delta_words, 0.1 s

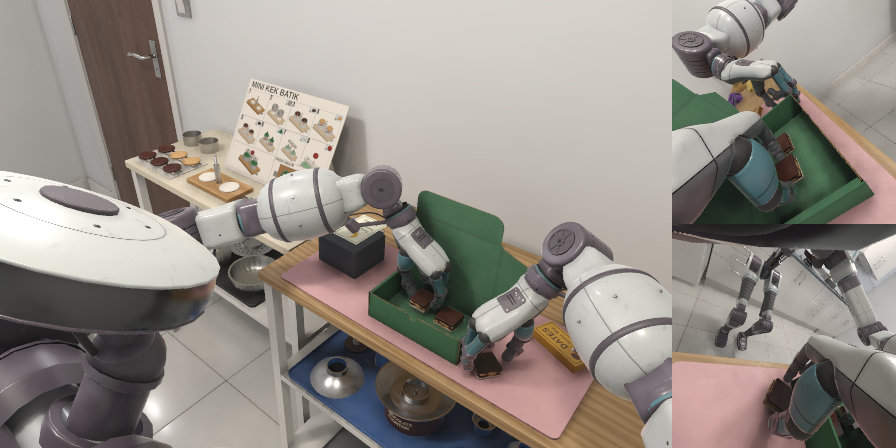R 272 714 666, -4 99 13, -97 0 -24, 36, tips 21 19 153, 22 97 155, 9 54 93. L 177 708 835, 8 99 7, -74 1 67, 19, tips 22 -31 153, 23 -85 154, 9 -55 81. Base. Camera 750, -1 53 85, 100 1 0

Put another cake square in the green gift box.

R left 1 down 8 near 1 tipaway 0 open 1t501499500i500500500m500500499 L down 9 tipaway 0 close 15t501496499i500505499m500500500 B500500500
